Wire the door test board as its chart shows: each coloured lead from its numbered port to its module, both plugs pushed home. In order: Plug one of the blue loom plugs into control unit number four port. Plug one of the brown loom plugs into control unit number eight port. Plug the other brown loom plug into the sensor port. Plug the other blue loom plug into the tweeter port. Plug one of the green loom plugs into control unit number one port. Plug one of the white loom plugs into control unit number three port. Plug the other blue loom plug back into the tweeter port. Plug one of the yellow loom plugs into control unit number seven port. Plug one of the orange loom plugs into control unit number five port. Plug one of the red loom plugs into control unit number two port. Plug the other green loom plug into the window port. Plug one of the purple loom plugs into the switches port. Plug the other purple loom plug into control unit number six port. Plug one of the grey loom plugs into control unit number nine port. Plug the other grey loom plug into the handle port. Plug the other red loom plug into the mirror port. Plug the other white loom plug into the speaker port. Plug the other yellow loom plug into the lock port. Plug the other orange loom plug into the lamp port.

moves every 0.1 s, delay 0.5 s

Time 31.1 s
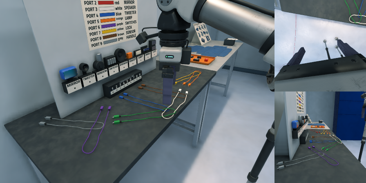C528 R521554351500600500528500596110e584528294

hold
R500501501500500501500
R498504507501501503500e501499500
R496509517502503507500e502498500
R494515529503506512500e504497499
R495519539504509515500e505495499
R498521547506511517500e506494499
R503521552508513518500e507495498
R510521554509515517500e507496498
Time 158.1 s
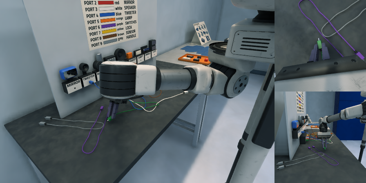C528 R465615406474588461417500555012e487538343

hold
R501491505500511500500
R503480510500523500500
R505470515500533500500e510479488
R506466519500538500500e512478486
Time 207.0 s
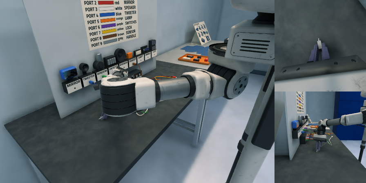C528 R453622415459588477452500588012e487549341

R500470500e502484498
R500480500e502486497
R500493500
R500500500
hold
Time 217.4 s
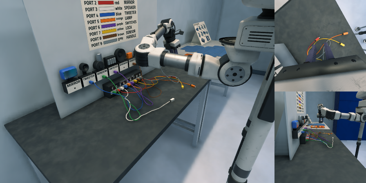C528 R565580526532593520553500415027e508549435

hold
hold
hold
hold
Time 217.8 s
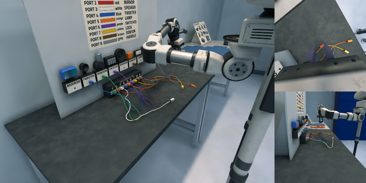C528 R573580537532593519553500415027e516549445

hold
hold
R500500500500501500500
R499503500500508500500
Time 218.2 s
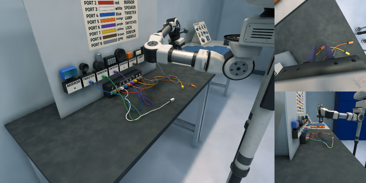C528 R574580538532593520553500415027e517549447

R498507500500517500500
R496512499500527500500
R496516499500535500500e508512515
R495517499500539500500e510509517
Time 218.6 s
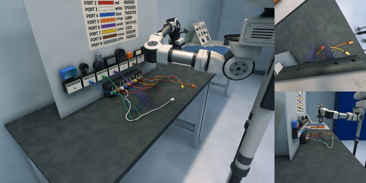C528 R574580538532593520553500415027e517549447

R494517499500540500500e513508520
R493517499500539500500e514508520
R493517499500539500500e515502521
R493518499501537500500e512492517
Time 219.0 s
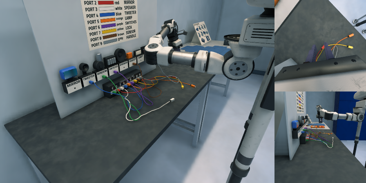C528 R573584538536593510526500404027e519552450

R493519499501533500500
R493522499501526500500
R494527498500519500500
R495526497500510500500e499494500
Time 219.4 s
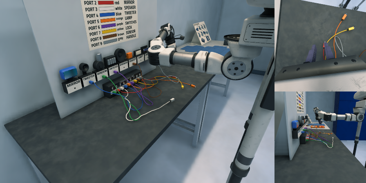C528 R570591537536593489471500404027e524556458

R497521497e497490497
R497512498e497498496
R499508499e499506499
R499504500e499501499
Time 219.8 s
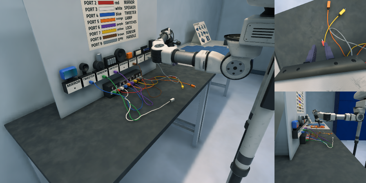C528 R568598537529593476436500424027e528556464

R500503500
hold
hold
R500500500
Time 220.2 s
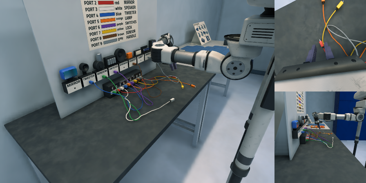C528 R566607535527593473429500430027e528555463

hold
hold
R499511500500494500500
R499522500500488501500
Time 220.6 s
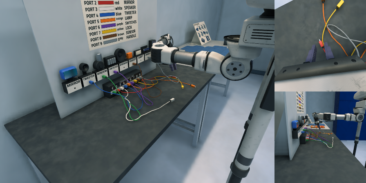C528 R566608536527593473429500430027e528556463

R498526500500488500500
R499522501500492500500
R500517500
R501513500
R500508500
R500505500
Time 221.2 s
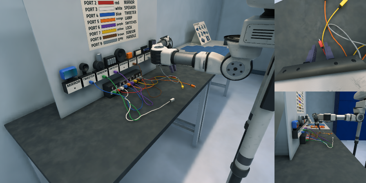C528 R566612535528593476435500424027e527558462

R500502500
hold
hold
R500500500500500500473
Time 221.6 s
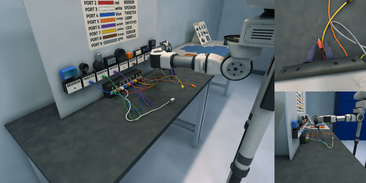C528 R566620536530593478441500420027e526563460

hold
hold
hold
hold
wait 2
